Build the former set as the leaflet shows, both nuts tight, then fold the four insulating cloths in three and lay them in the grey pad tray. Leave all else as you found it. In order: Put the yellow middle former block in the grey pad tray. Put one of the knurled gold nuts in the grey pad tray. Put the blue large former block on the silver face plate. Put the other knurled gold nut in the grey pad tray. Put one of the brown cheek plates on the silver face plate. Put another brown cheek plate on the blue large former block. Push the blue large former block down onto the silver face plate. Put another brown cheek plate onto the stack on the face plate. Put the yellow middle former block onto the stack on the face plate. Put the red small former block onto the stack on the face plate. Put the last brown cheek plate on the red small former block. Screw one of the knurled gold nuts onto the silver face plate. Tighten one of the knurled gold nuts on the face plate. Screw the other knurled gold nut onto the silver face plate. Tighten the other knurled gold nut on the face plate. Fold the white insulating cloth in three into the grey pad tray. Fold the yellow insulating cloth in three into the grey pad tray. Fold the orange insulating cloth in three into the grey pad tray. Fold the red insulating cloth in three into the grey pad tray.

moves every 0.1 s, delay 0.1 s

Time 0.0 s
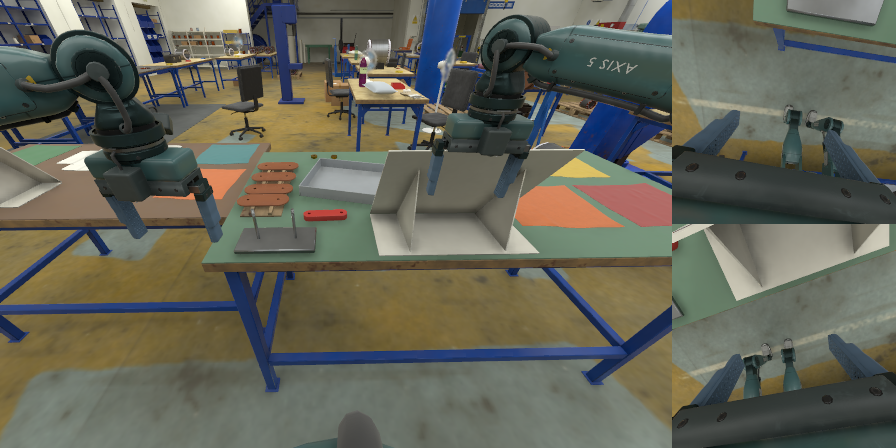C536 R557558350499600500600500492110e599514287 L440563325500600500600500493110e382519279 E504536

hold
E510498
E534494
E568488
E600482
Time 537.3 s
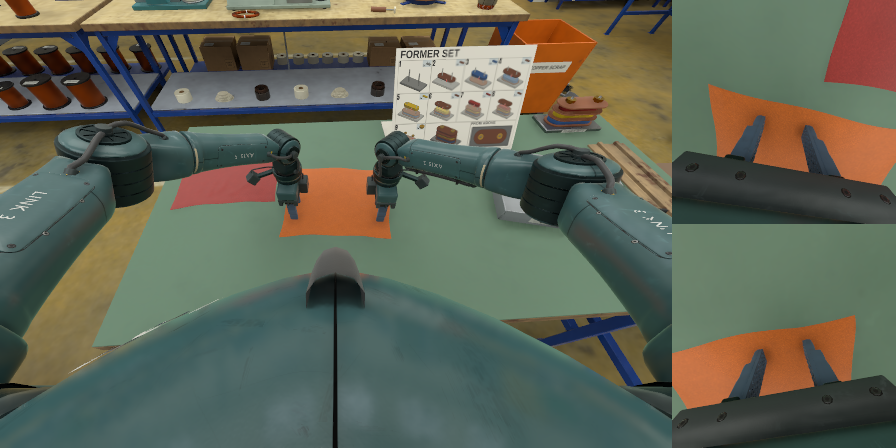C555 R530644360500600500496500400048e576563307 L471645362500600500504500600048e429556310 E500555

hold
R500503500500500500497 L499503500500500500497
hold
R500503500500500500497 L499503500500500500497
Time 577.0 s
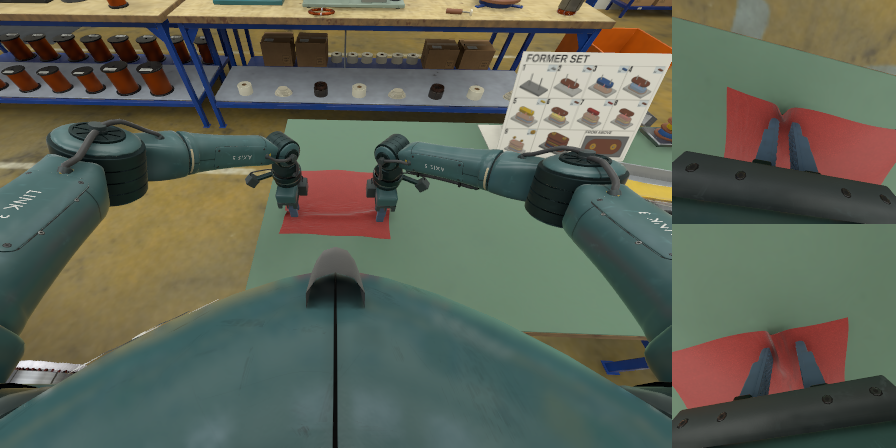C555 R530645358500600500496500400031e578563306 L471645360500600500504500600014e428555310 E500555

hold
R501503501500501500508 L499503501500500500497
hold
R501503500500500499508
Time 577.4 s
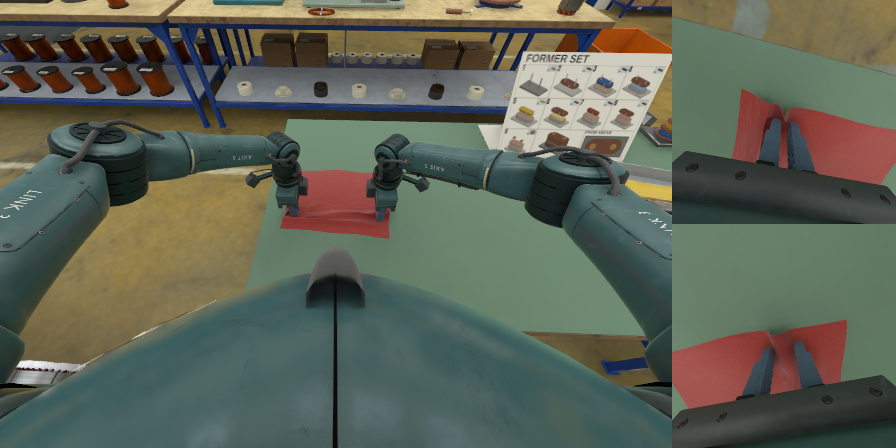C555 R530645358499600500496500400028e577563306 L471645360500600500504500600010e428555310 E500555

hold
R501503500500500500508
hold
R501503501500500500508
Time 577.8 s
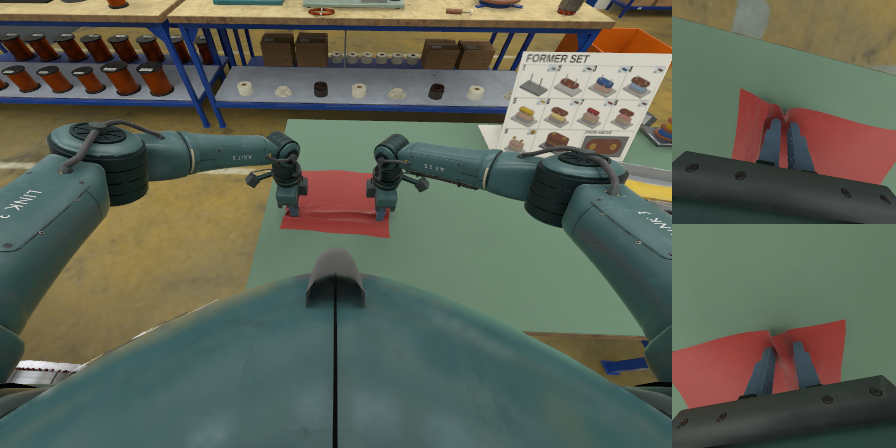C555 R530645358500600500496500400025e577563306 L471645360500600500504500600010e428555310 E500555

hold
R501503500500500500508
hold
R501503500500500500508
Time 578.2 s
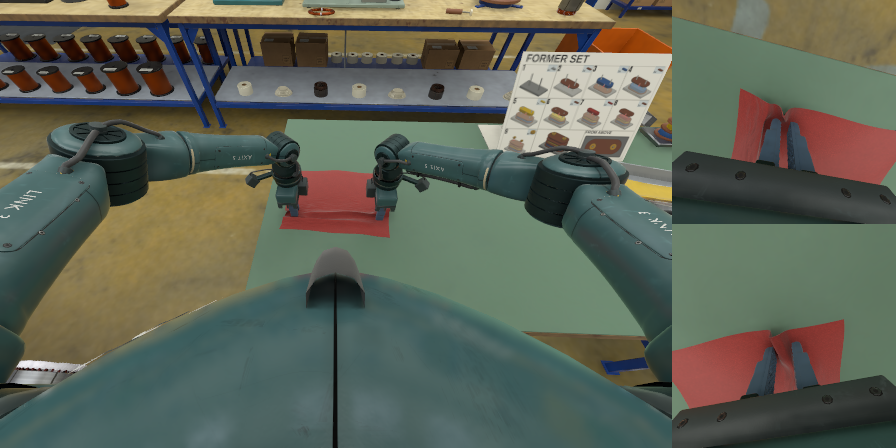C555 R530645358500600500496500400022e578563306 L471645360500600500504500600010e428555310 E500555

hold
R501503501500500499508
hold
R501503501500500500508
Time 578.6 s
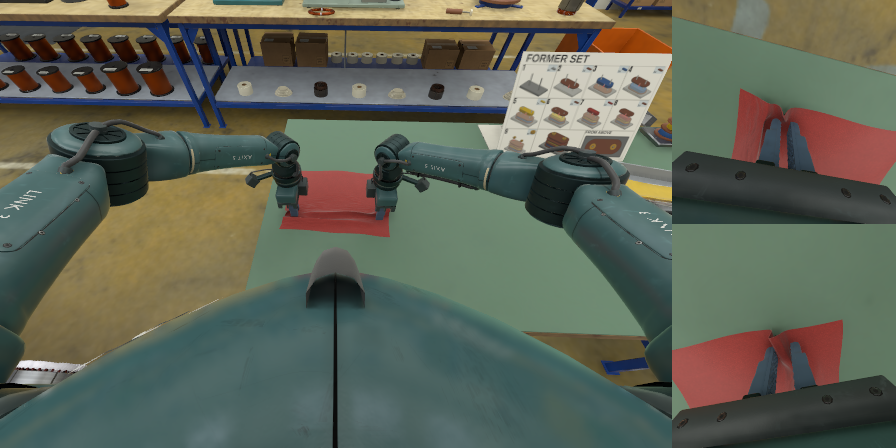C555 R530645358500600500496500400018e577563306 L471645360500600500504500600010e428555310 E500555

hold
R501503500500500500508
hold
R501503500500500500508
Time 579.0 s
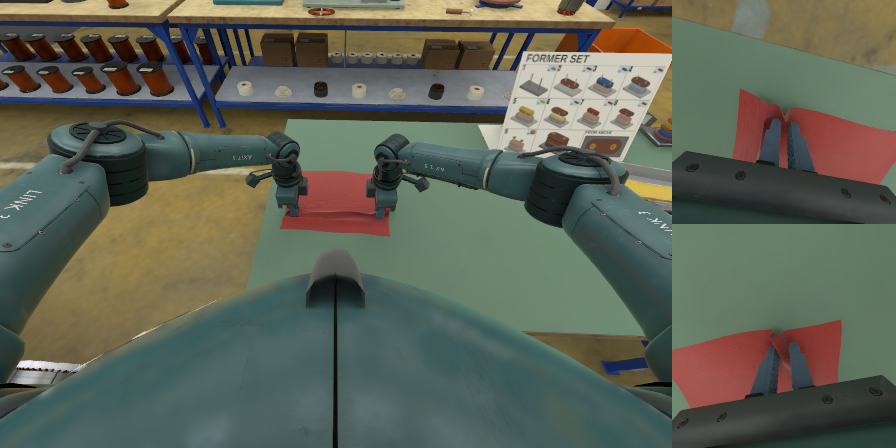C555 R530645358500600500496500400015e577563306 L471645360500600500504500600010e428555310 E500555

hold
R501503501500501500508
hold
R501503501500500499508
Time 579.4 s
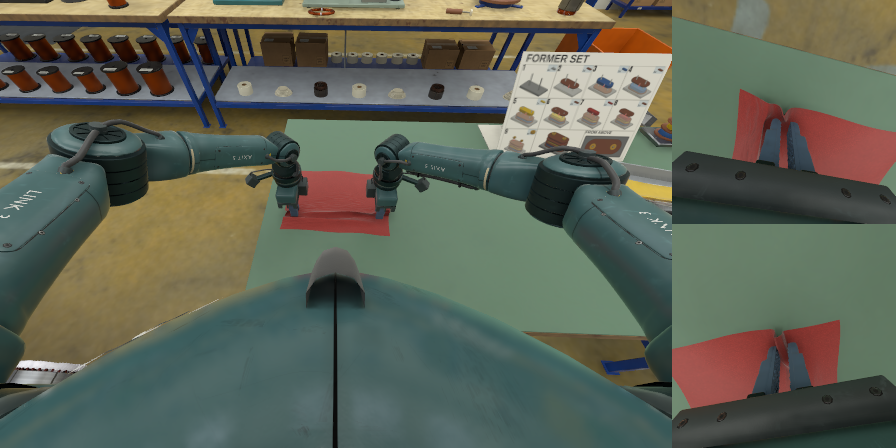C555 R530645358499600500496500400012e578563306 L471645360500600500504500600010e428555310 E500555

hold
hold
R501503500500500500504 L499496501500500500497
L499489501
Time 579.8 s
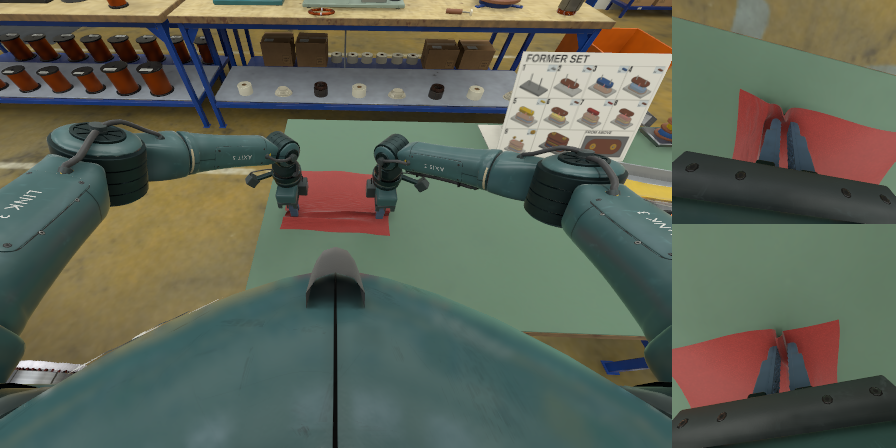C555 R530645358500600500496500400011e577563306 L471645360500600500504500600010e428555310 E500555

R501503500500500500504 L500485501501500500497
L500486500
L500491500500500500497
hold
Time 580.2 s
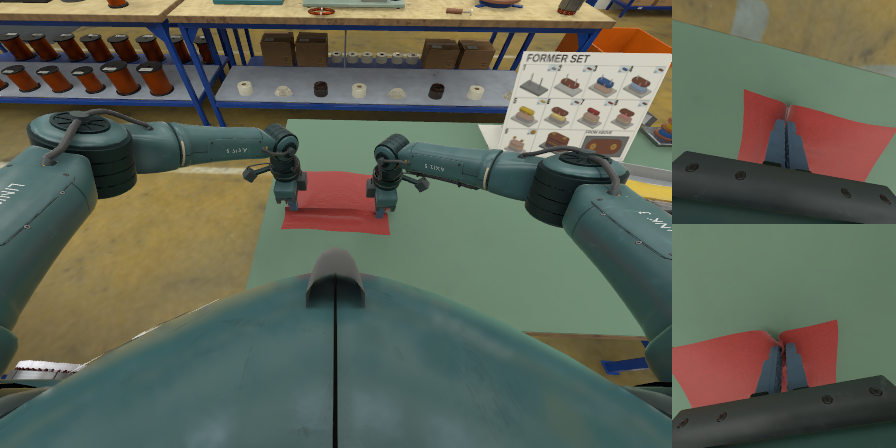C555 R530645358500600500496500400008e578563306 L470640360500600501504499600001e425551310 E500555

hold
L500501500499500500504
hold
L500500501500500500540
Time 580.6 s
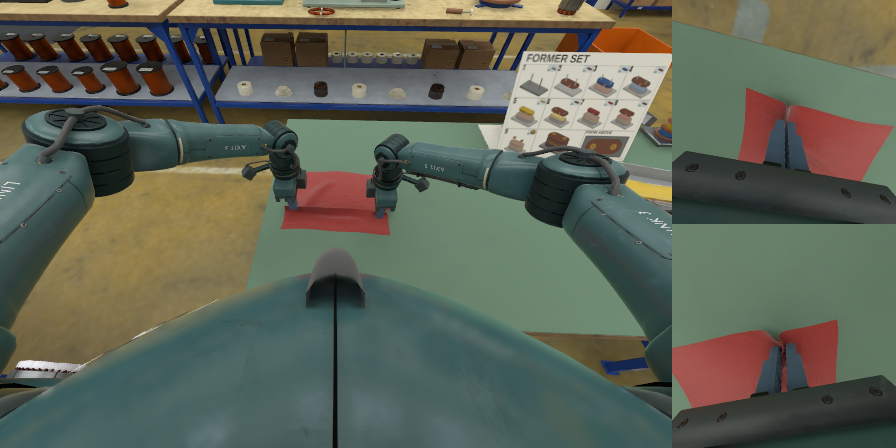C555 R530645358500600500496500400008e578563306 L470639360500600500504500600001e425551311 E500555

L500500501500500500540
L500500500500500500540
L500501500500500500534
hold
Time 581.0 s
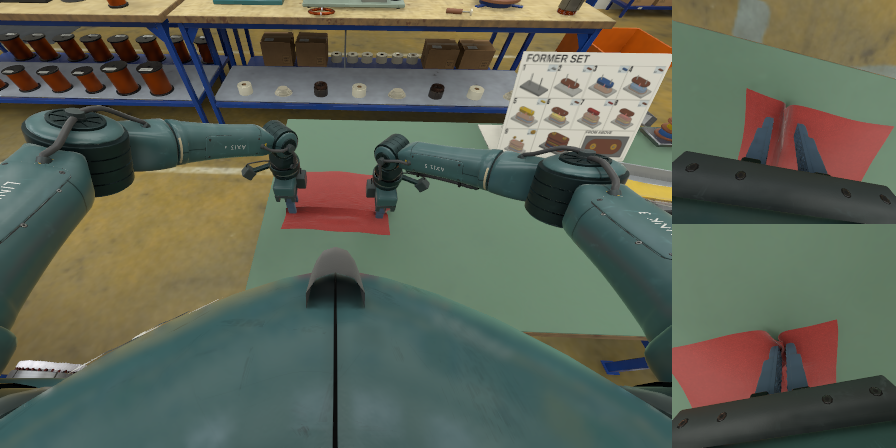C555 R530645358500600500496500400008e578563306 L470639360500600500504500600033e425551311 E500555

hold
hold
hold
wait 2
R501502500 L501506500
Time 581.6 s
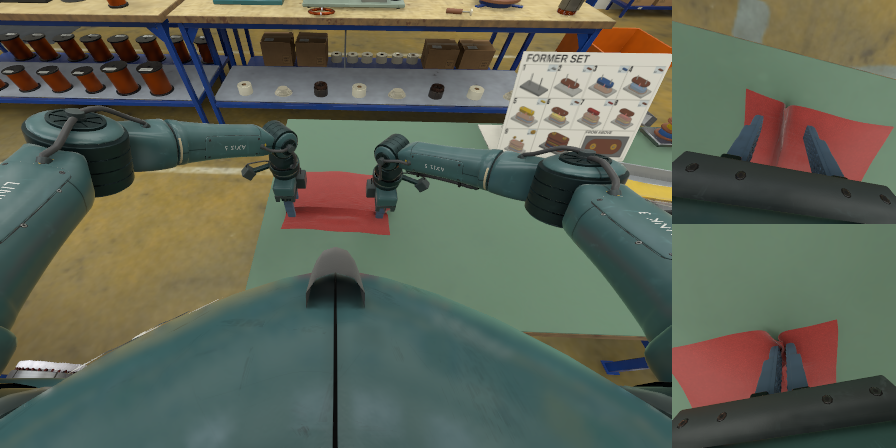C555 R530645358500600500496500400008e578563306 L470639360500600500504500600053e425551311 E500555

R501501500 L501511500
R501500500 L500514500
R501499500500500500504 L499513501
L500508500
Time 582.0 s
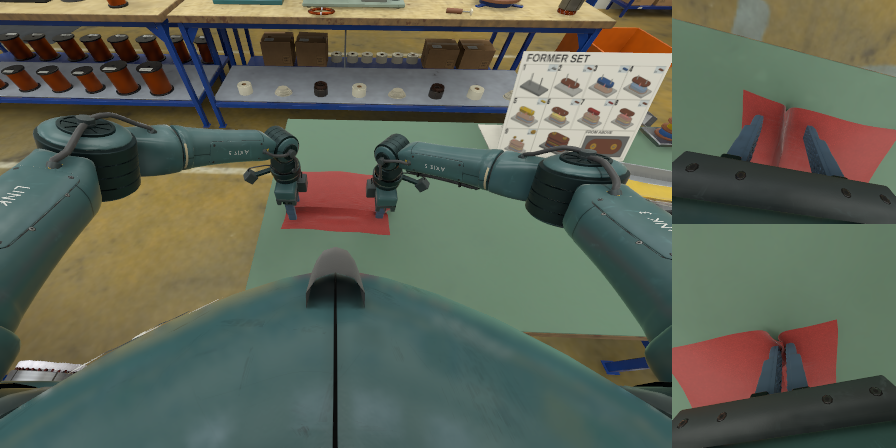C555 R530644358500600500496500400008e578563306 L470643360500600500504500600053e426554310 E500555

hold
hold
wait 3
L500500500500500500497
L500500500500500500496
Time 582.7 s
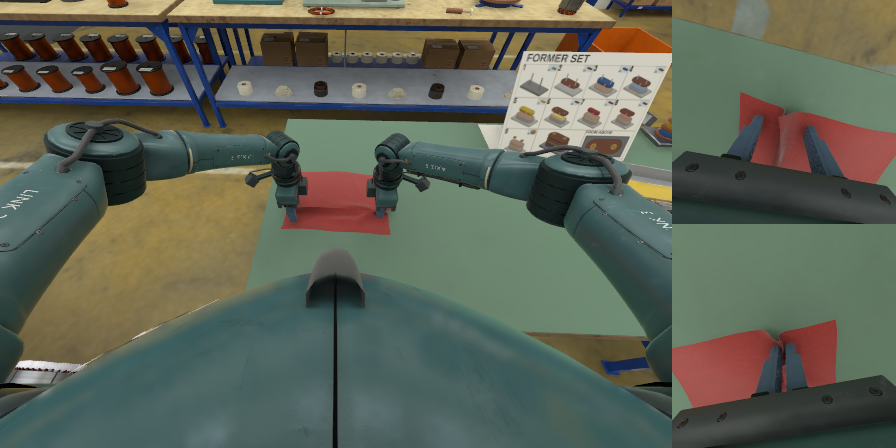C555 R530644358500600500496500400007e578563306 L470645360500600500504500600053e427555310 E500555

hold
L500500500500500500497
hold
L500500500500500500497
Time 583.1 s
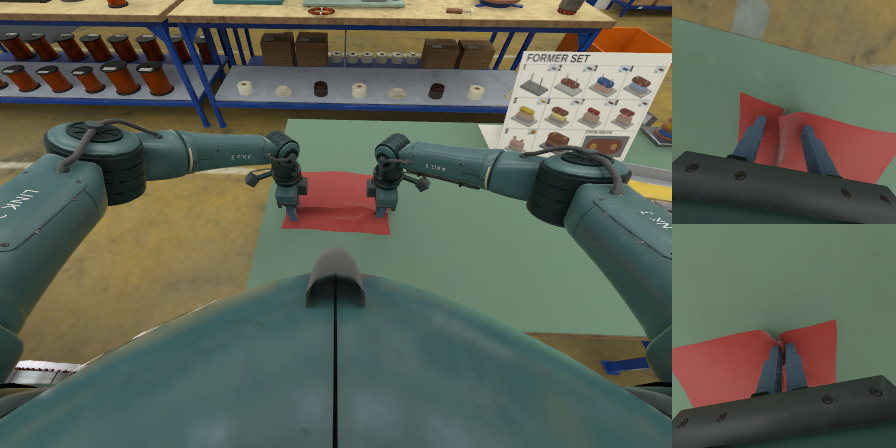C555 R530644358500600500496500400007e578563306 L470645360500600500504500600046e427555310 E500555

hold
L500500500500500500497
hold
L500500500500500500497
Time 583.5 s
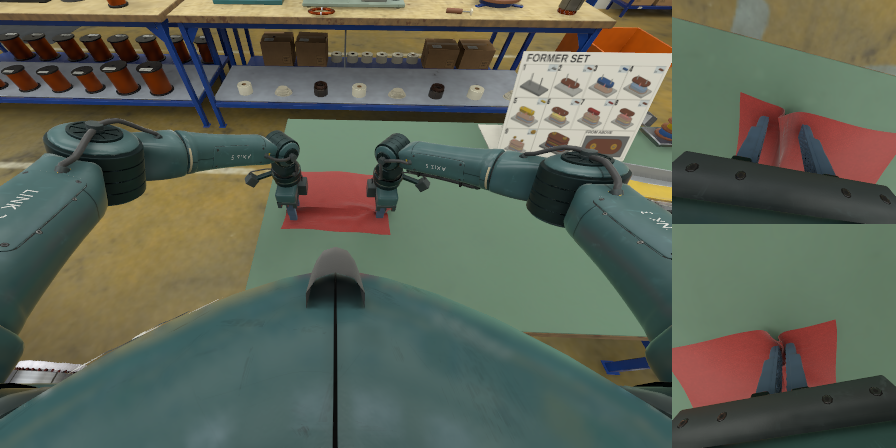C555 R530644358500600500496500400007e578563306 L470645360500600500504500600040e427555310 E500555

hold
L500500500500500500497
hold
L500500500500500500497
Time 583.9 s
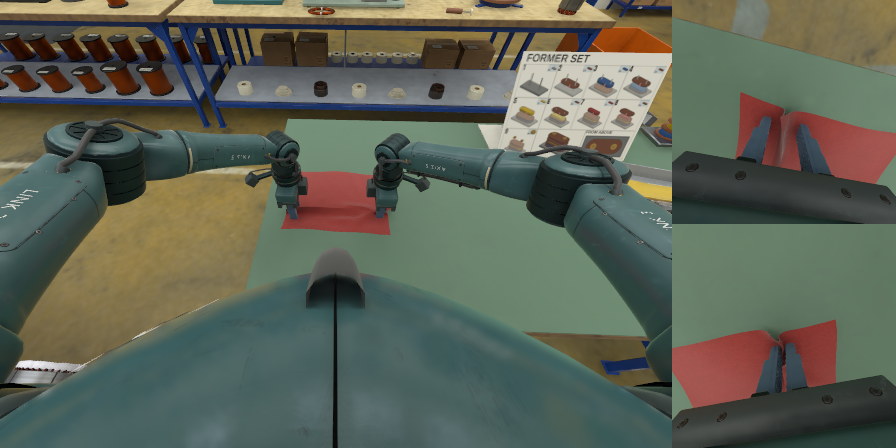C555 R530644358500600500496500400007e578563306 L470645360500600500504500600034e427555310 E500555

hold
L500500500500500500497
hold
L500500500500500500497
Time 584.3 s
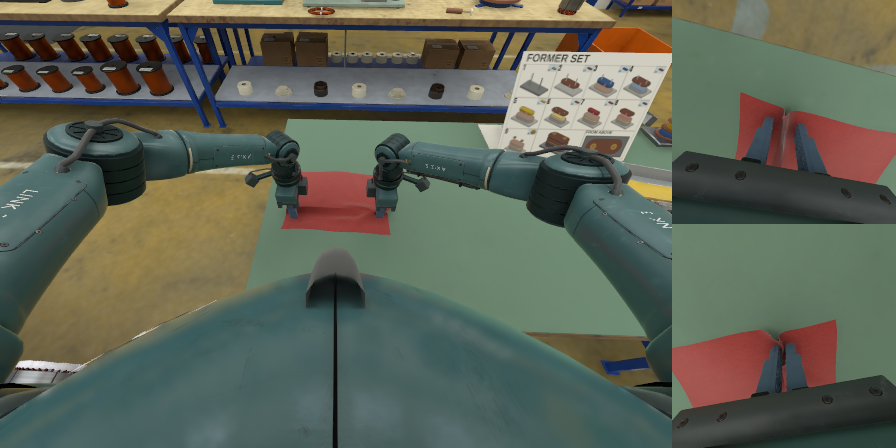C555 R530644358500600500496500400007e578563306 L470645360500600500504500600028e427555310 E500555

hold
L500500500500500500497
hold
L500500500500500500497
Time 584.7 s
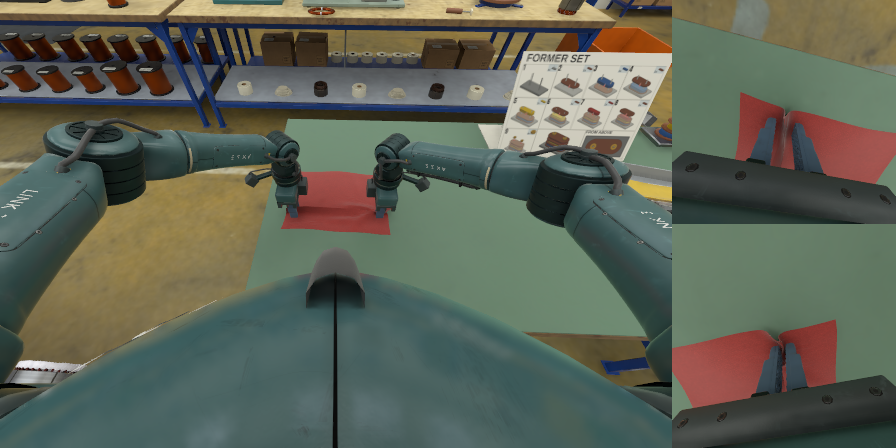C555 R530644358500600500496500400007e578563306 L470645360500600500504500600022e427555310 E500555

hold
L500500500500500500497
hold
L500500500500500500497
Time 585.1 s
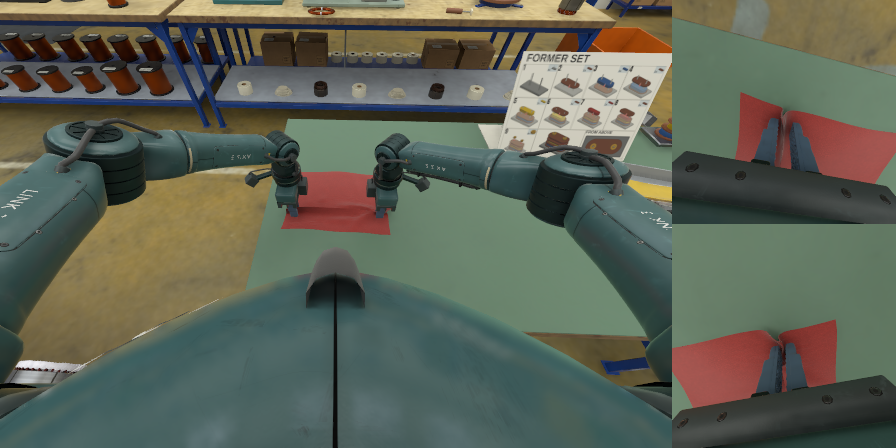C555 R530644358500600500496500400007e578563306 L470645360500600500504500600016e427555310 E500555

hold
L500501500500500500497
hold
L500500500500500500497
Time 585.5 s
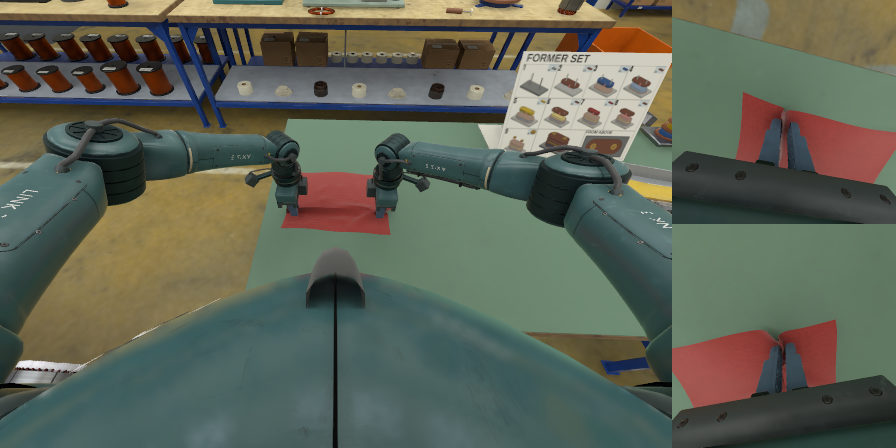C555 R530644358500600500496500400007e578563306 L470645360500600500504500600010e427555310 E500555

hold
L500500500500500500497
hold
hold
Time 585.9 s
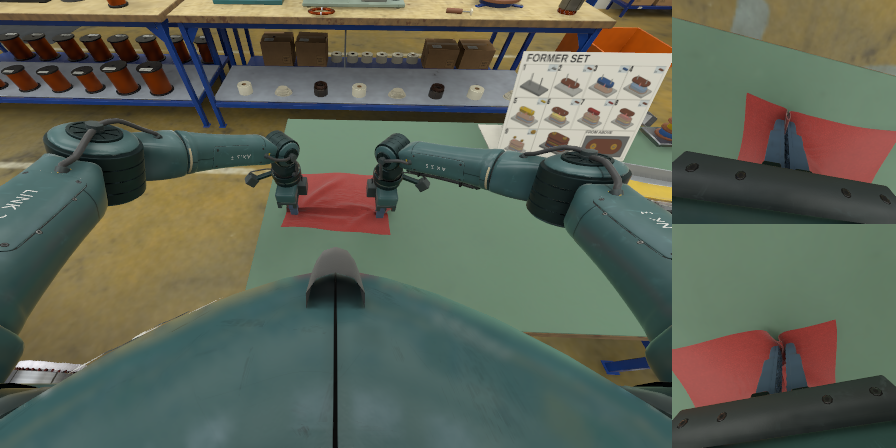C555 R530644358500600500496500400007e578563306 L470645360500600500504500600002e427555310 E500555

hold
hold
R500494501 L500494500500500500504
R500488501 L500488501e498489502
R500481502 L499482503
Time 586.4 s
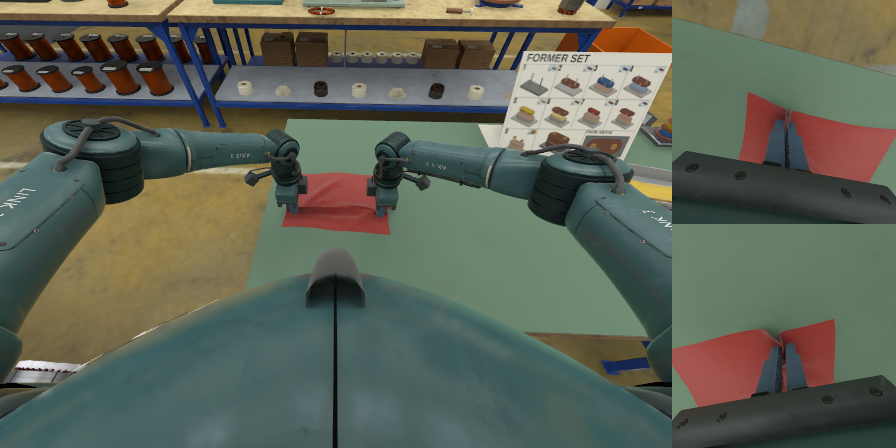C555 R530643358500600500496500400007e578562306 L471643360500600500504500600002e427554310 E500555

R500478503 L500478503
R500477504 L500476504
R500476505 L500476504
R500476504500501500500 L500477504
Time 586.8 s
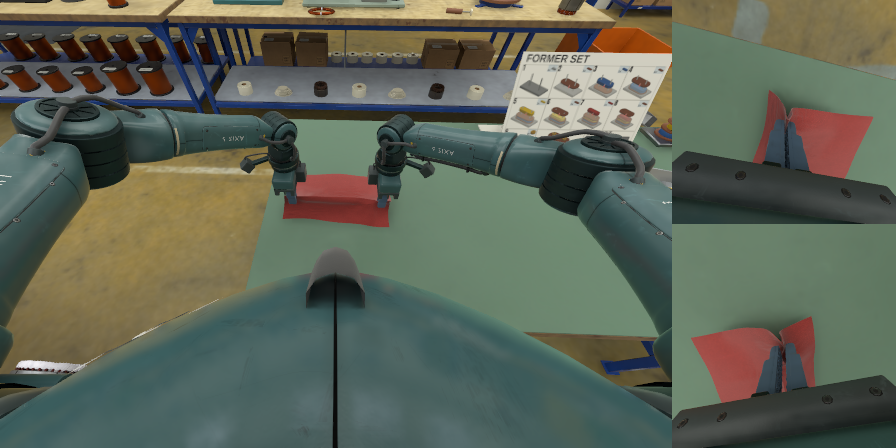C555 R530633359500600500496500400007e580558307 L470634362500600500504500600002e425548311 E500555

R500476504 L500476504
R500477504 L500476503
R500477503 L500476503
R500477501 L500477501
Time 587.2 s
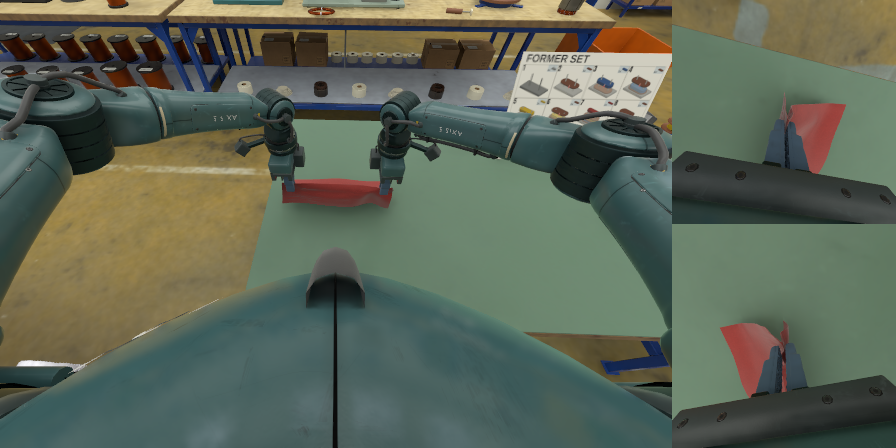C555 R530623361500600500496500400007e581553308 L470623363500600500504500600002e423543311 E500555

R500476499 L500477499
R500476497 L500476497
R500476496 L499476496
R500476496 L500476496
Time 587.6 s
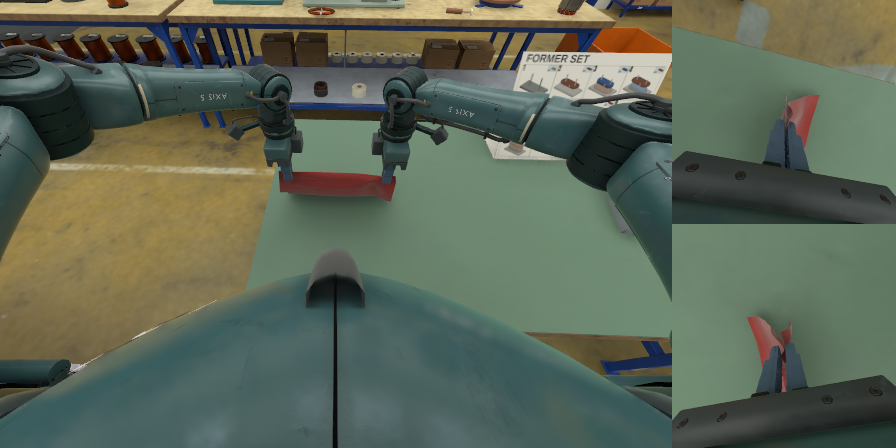C555 R530612360500600500496500400007e583548308 L470612363500600500504500600002e421537311 E500555

R500477496 L500477496
R500477497 L500477496
R499477496 L499476496
R499476496 L500477496
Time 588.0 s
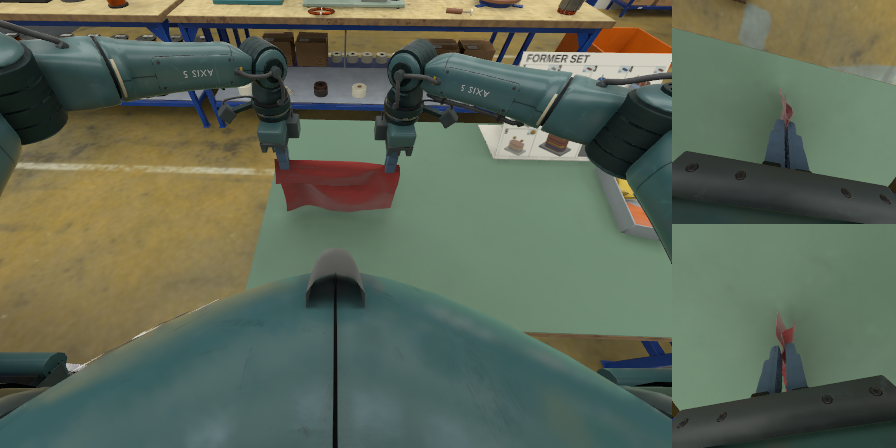C555 R530601359500600500496500400007e586543308 L470602361500600500504500600002e418531310 E500555

R500476496e504485499 L500476496
R500476496 L500476496
R500477497 L499477497
R500482497 L500482497
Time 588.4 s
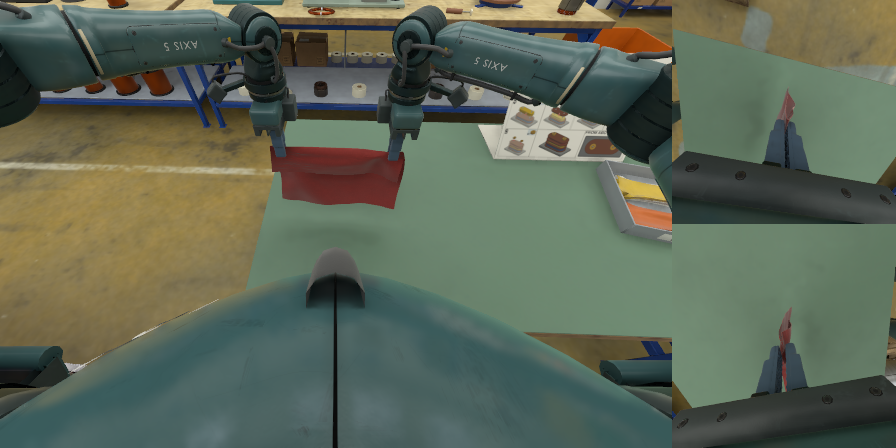C555 R530591357500600500496500400007e587537307 L470591359500600500504500600002e416526309 E500555

R500488498 L500488498
R500495499 L500494499
hold
hold
